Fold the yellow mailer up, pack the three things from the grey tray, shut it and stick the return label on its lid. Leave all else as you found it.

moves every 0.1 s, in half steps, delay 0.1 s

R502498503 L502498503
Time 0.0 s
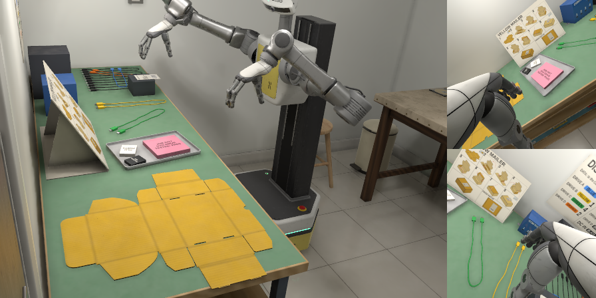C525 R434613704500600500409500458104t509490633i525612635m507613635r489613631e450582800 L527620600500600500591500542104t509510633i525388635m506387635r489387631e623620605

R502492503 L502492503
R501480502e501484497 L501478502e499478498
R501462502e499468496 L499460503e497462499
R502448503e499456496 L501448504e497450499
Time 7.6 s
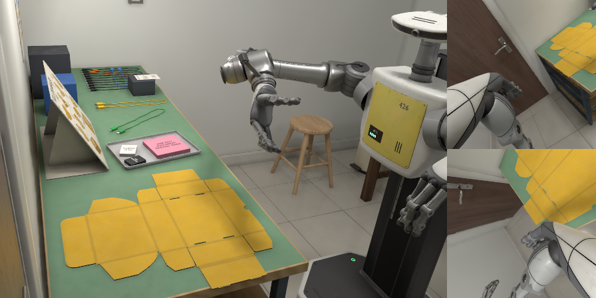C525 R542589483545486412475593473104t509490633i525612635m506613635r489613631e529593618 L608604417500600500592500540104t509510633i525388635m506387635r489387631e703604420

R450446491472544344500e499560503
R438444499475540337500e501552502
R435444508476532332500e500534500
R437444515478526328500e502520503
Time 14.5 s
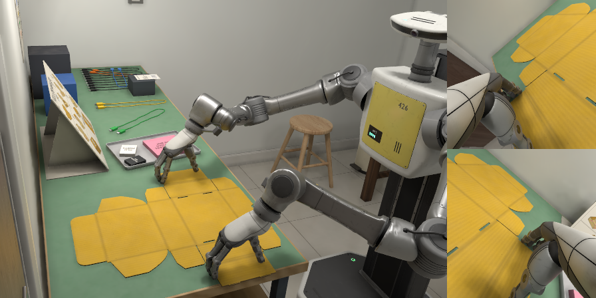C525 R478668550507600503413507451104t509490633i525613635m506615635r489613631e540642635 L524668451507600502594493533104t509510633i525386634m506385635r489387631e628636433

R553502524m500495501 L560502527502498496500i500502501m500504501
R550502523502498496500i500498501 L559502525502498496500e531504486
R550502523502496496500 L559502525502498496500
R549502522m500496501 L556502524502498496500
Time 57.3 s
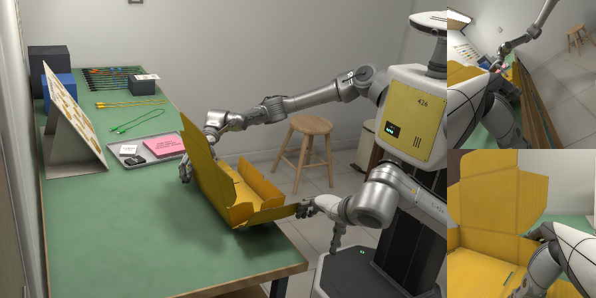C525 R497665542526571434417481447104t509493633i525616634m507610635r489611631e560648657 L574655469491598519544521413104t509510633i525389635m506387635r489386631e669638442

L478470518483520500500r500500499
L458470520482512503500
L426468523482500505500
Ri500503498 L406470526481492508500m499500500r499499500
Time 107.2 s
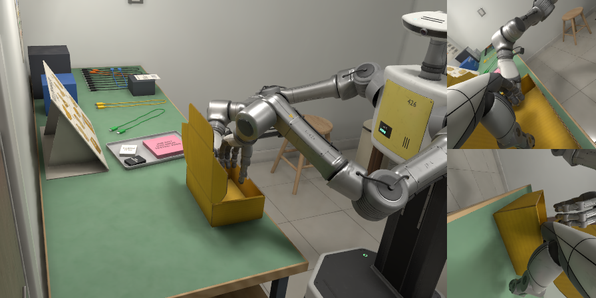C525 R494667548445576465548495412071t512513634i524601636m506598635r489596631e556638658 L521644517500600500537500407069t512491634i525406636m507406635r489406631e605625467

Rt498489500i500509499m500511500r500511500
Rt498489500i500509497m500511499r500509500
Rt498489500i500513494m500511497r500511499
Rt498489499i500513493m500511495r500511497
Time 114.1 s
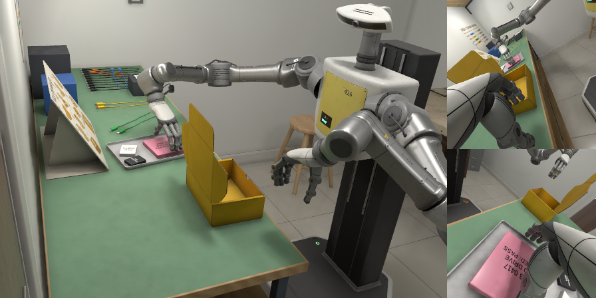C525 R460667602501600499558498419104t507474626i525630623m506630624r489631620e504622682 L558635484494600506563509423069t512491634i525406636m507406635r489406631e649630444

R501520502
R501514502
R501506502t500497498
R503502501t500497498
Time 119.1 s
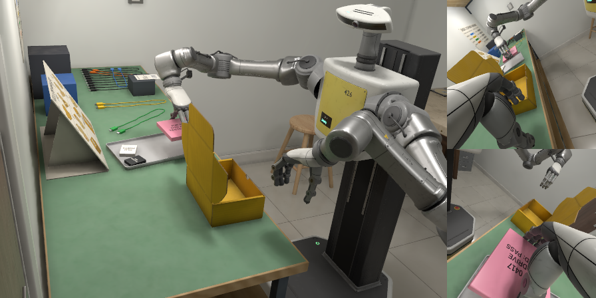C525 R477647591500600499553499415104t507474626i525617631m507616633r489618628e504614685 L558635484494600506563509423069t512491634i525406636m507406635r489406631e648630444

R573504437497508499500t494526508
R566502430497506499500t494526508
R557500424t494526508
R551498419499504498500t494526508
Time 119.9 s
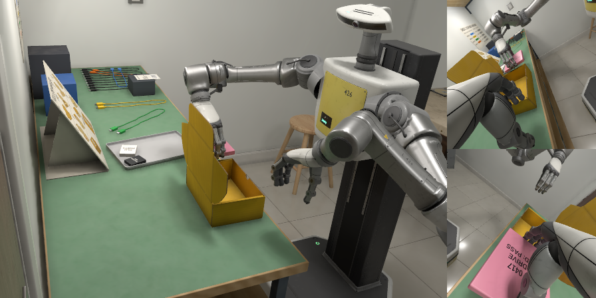C525 R502648561501600499545499411104t507474626i525617631m507616634r489618628e498620667 L558635484494600506563508423069t512491634i525406636m507406635r489406631e648630444

R541498415498504501500t494526508
R543498414498504501500t494526508r500498501
R541496415498504501500t494526508m499486501
R537496416497504499500t494526508
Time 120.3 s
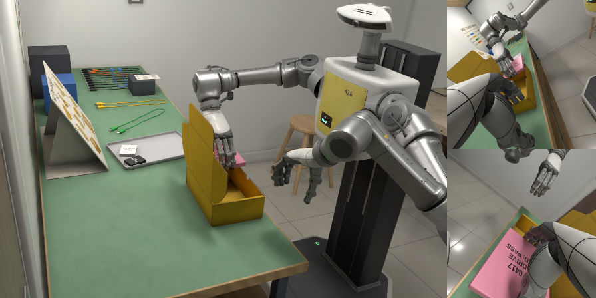C525 R510648543501600500542499409104t507474626i525617631m507616634r489617628e495620649 L558635484494600506563509423069t512491634i525406636m507406635r489406631e649629444

R517502420t494526508r500497501
R497506429498502501500t494526508i500488503
R492504457498502501500t494526508
R497500485t494526508
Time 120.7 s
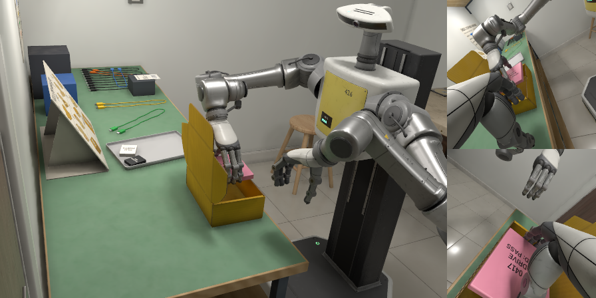C525 R514649526501600500540499409104t507473626i525617631m507616633r489617629e496620633 L558635483494600506563509423069t512491634i525406636m507406635r489406631e649629444

Rt494526508
Rt494526508
R499498503498500501500t494526508
Rt494526508
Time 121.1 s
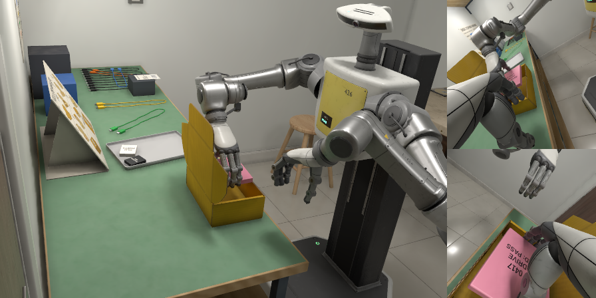C525 R514649524501600499540498408104t507473626i525617631m507616633r489617629e496621631 L558635484494600506563509423069t512491634i525406636m507406635r489406631e649629444

R498510501498502501500t494526508
R499532498500504500500t494526508
R501562497t494526508m499486502
R502590499t494526508i499488503
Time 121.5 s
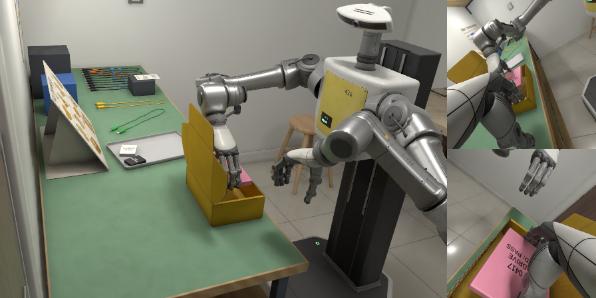C525 R513652523501600498539498408104t507473626i525617631m507616633r489617629e496623631 L558635484494600506563509423069t512491634i525406636m507406635r489406631e649629444

R501588502t494526508
R501552504t494526508
R502524503t494526508
R502514503t494526508
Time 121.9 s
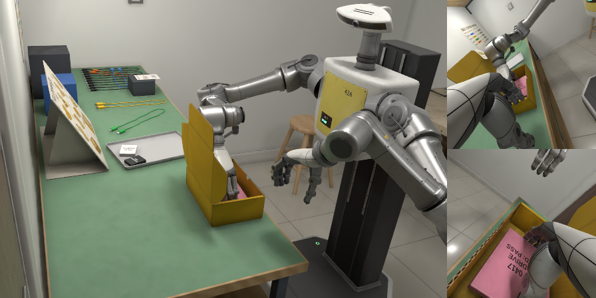C525 R513668523501600499538498408104t507473626i525617631m507616634r489617629e499632632 L558635484494600506563509423069t512491634i525406636m507406635r489406631e649629444

R501510502t494526508r500498501
Rt494526508
Rt494526508
Rt494526508r500497501
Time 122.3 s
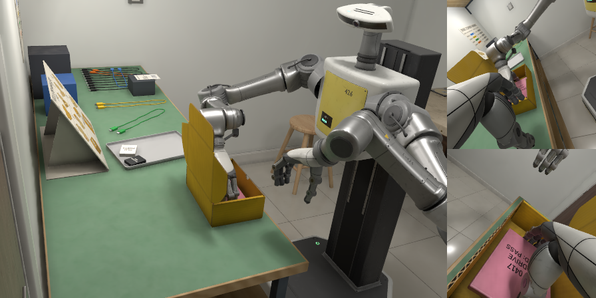C525 R514670523501600497538497408104t507473625i525617631m507616634r489617629e499633633 L558635484494600506563509423069t512491634i525406636m507406635r489406631e649629444

Rt494526508
R501498502500500500500t494526508
Rt494526508
Rt494526508
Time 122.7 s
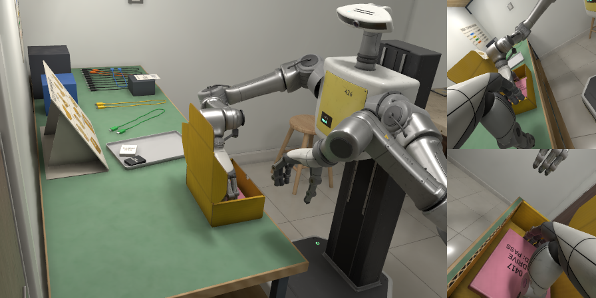C525 R513670523501600496538496408104t507473626i525617631m507616634r489617629e500634633 L558635484494600507563509423069t512491634i525406636m507406635r489406631e649630445

Rt494526508
Rt494526508
Rt495518506i500492502m500490501r500498500
Rt499505502i500498501m500497501r500499500
Rt500499500i500501500m500501500r500501500
Rr500501500
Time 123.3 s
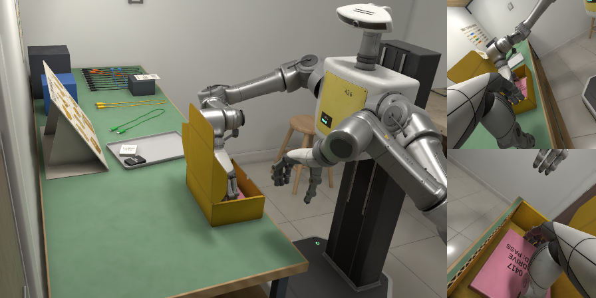C525 R513670523501600496538496408104t507474626i525618630m507617634r489618628e499634633 L558635484494600506563509423069t512491634i525406636m507406635r489406631e649629444

Rt500498499i500500499m500500499r500501499
Rt500498499i500500499m500500499r500501499
Rt500497495i500503497m500503497r500503498
Rt500494492i500510493m500508494r500508494
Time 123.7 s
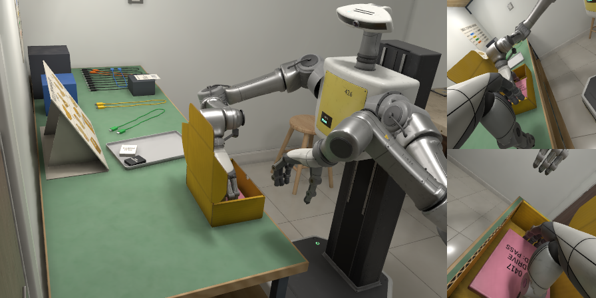C525 R514670523501600497538497408104t506471624i525619629m507619632r489619628e499634633 L558635484494600506563509423069t512491634i525406636m507406635r489406631e649629444

Ri500510494m500511492r500511492
Rt500499498i500508495m500511492r500510493
Rt500501500m500506495
Rt500501501i500502499
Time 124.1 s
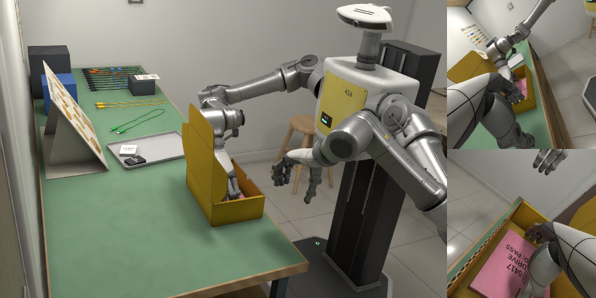C525 R514670523501600497538497408104t506467619i525630623m507630624r489631620e499634633 L558635484494600506563509423069t512491634i525406636m507406635r489406631e649629444

Rt500501503
Rt500501503
Rt500500502
Rt500501501
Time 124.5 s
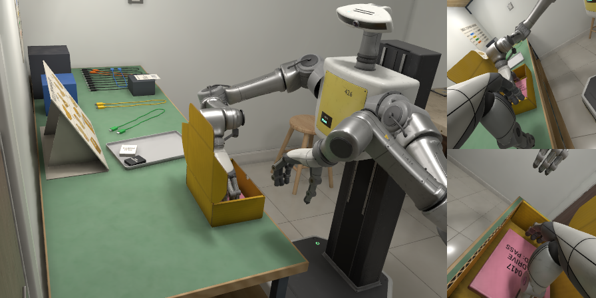C525 R513670523501600497538497408104t506469622i525631622m507631622r489632619e499634633 L558635484494600506563509423069t512491634i525406636m507406635r489406631e649629444

hold
R499498503503500501500t500501501
hold
hold
R501492502
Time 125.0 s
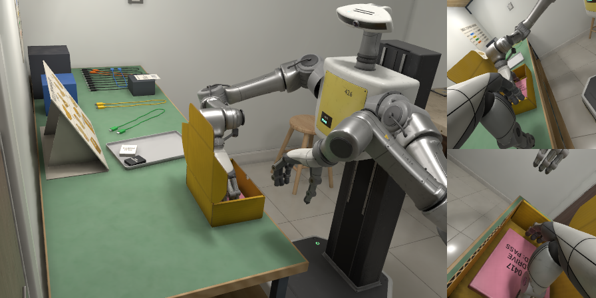C525 R513670523501600498538498408104t506470623i525631622m507631622r489632619e499633633 L558635484494600506563509423069t512491634i525406636m507406635r489406631e649629444

R503460505t500504502i500497503m500497503r500496503
R507422507t501508503i500494505m500493505r500493506
R508398511500502500500t501511504i500490507m500490507r500490507
R504398519501504502500t501509504i500489508m500489508r500489507
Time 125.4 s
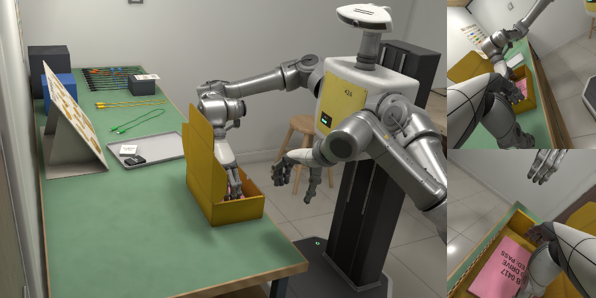C525 R514659523501600498538498408104t507475626i525627626m507627626r489627623e498629632 L558635484494600507563509423069t512491634i525406636m507406635r489406631e649629444

R494414543500508500500t501505502i500489507m500489507r500489507
R480436570502514499500t500502501i500489506m500489506r500489505
R468464590502518499500t500503501i500488504m500489503r500489503
R461486598502520499500t501506503i500488502m500489501r500489501
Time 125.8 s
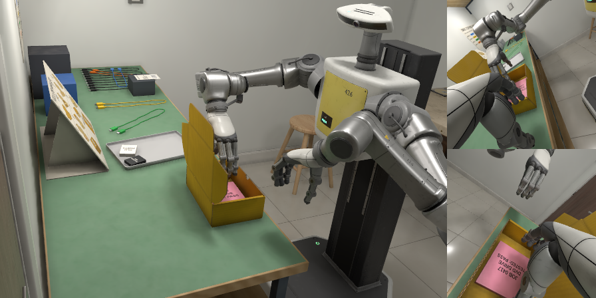C525 R512643533500600498531498405104t508482629i525614634m507613635r489613631e495619639 L558635484494600507563509423069t512491634i525406636m507406635r489406631e649629444

R459500602502520499500t501505502i500490500m500489500r500495500
R459502602502520499500t501506503i500497500m500495500r500495500
R460504603502522499500t501507502i500497500m500496500r500495500
R460504603502522499500t501509502r500496500
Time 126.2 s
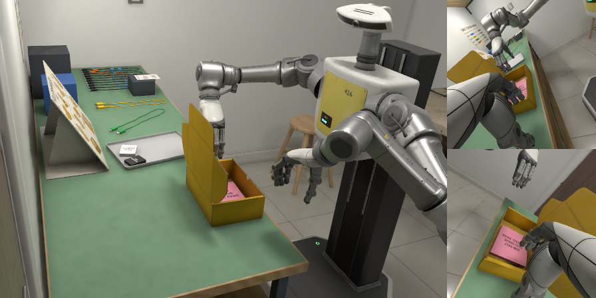C525 R503643554500600498517498401098t509489632i525603636m507602635r489604631e496618660 L558635484494600507563509423069t512491634i525406636m507406635r489406631e649630445

R456502601500520500500t502510501
R450502596500518500500t501505500
R437502581502514499500t501504500
R421502565t500501500i500499500m500499500
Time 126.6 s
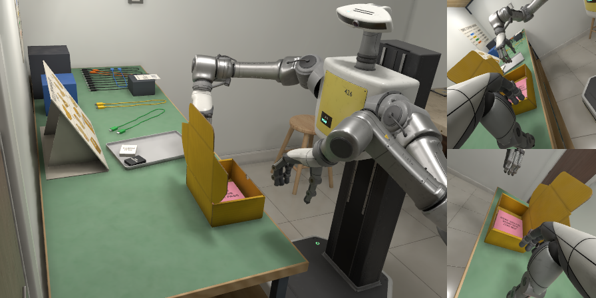C525 R493644574500600498502498400085t510499634i525601636m507600635r489601631e502617682 L558635484494600507563509423069t512491634i525406636m507406635r489406631e649630445

R406500543t500507501i499495500m500497500
R399498526501496502500t500501500i500501500m500499500
R395496517501494502500t500505500i500498500m500499500
R394498513501492502500t500498499i500502500m500502500
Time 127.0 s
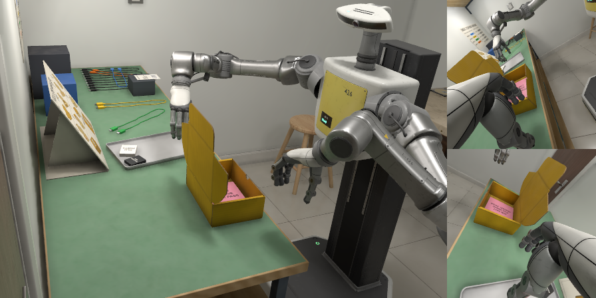C525 R473644582500600498503498400080t511503634i525599636m506599635r489601631e504614687 L558635484494600506563509423069t512491634i525406636m507406635r489406631e649630445

R395498514500492500500
R395498514499492503500
R394496513499494503500t500499500
R396500511499494503500
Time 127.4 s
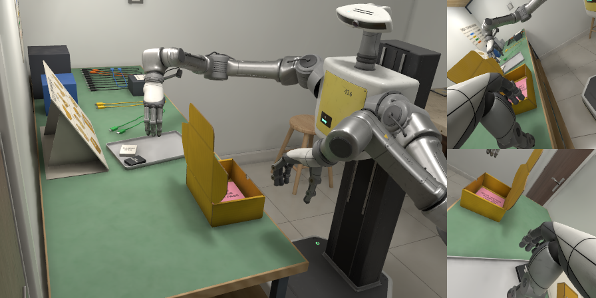C525 R451644585501600498509498400082t511502634i525600636m507600635r489601631e500614677 L558635484494600506563509423069t512491634i525406636m507406635r489406631e649629444

R399512512501494502500
R409532512502494503500
R440562508502496503500
R475582503e497526468
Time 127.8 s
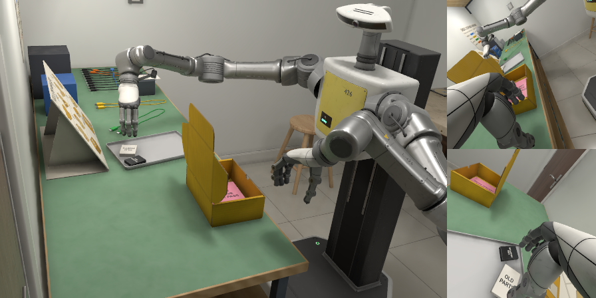C525 R430648587501600498513497401082t511502634i525600636m507600635r489601631e495612662 L558635484494600506563508423069t512491634i525406636m507406635r489406631e649629444

R494560502
R501522502499500503500
R503500501
hold
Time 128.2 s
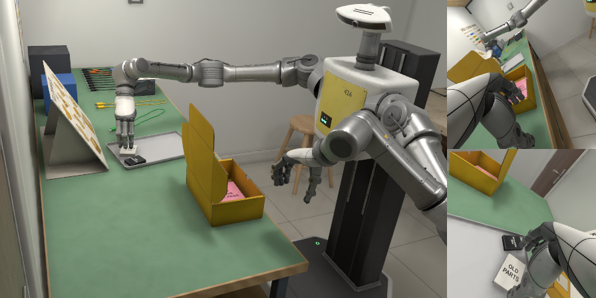C525 R428658587500600498514498401082t511502634i525600636m507600635r489601631e495616658 L558635484494600506563509423069t512491634i525406636m507406635r489406631e649629444

hold
hold
R500522507
R498542511500502500500
R498544508
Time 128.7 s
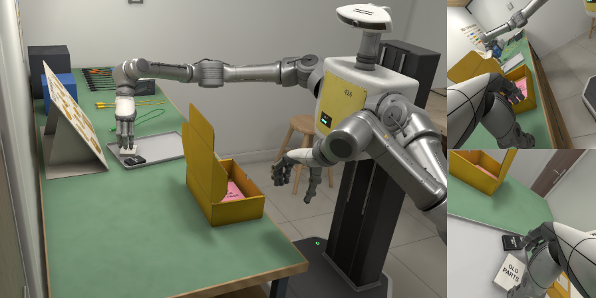C525 R428660587500600498514498401082t511502634i525600636m507600635r489601631e495616658 L558635484494600506563509423069t512491634i525406636m507406635r489406631e649630444

R501530504
R502518503
R504514502
R503508501
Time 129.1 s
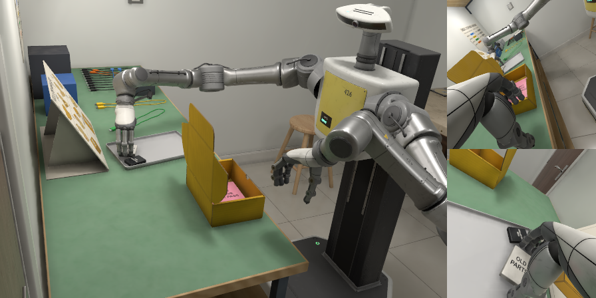C525 R428667588500600498513498401082t511502634i525600636m507600635r489601631e496620658 L558635484494600506563509423069t512491634i525406636m507406635r489406631e649630444

hold
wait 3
Rt500503500m500498500r500498500
Rt501506500i500496500m500495500r500495500
Rt501509500i500493500m500491500r500492500
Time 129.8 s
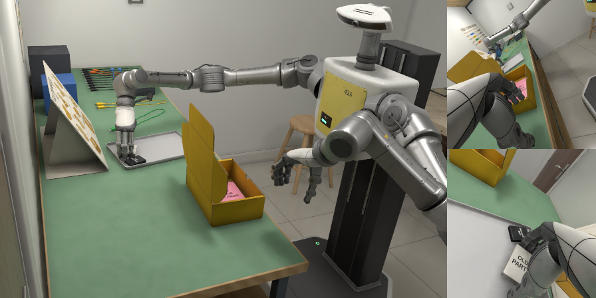C525 R428669588500600498513498401082t511502634i525600636m507600635r489601631e496621658 L558635484494600506563509423069t512491634i525406636m507406635r489406631e649630444

Rt502511500i500490499m500490500r500490500
Rt502512500i500489499m500489500r500489500
Rt500503500i500501500m500499500r500496500
Rt500511500i500498501m500500499
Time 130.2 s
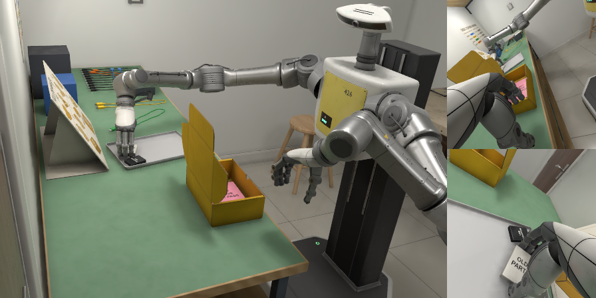C525 R428668588500600498513498401066t512508634i525591635m507591635r489590631e496621658 L558635484494600506563509423069t512491634i525406636m507406635r489406631e649630444

Rt501520499i500494500m500498499r500498500
Rt501522498i499490499m500495499r500498500
Rt501522498i499489499m500493500
Rt501522498i499488500m500492500r500497500
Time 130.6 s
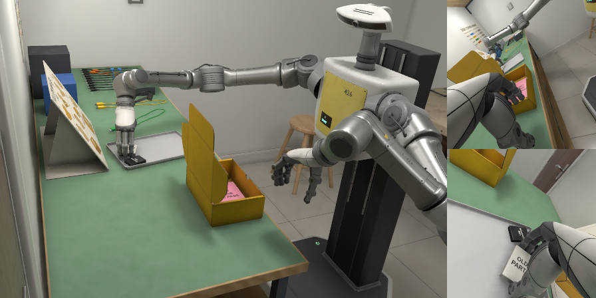C525 R428668588500600498513498401065t512510634i525592635m507592635r489591631e496621658 L558635484494600506563509423069t512491634i525406636m507406635r489406631e649630444

Rt501522498
Rt501522498m500493499
Rt501522498
Rt501522498
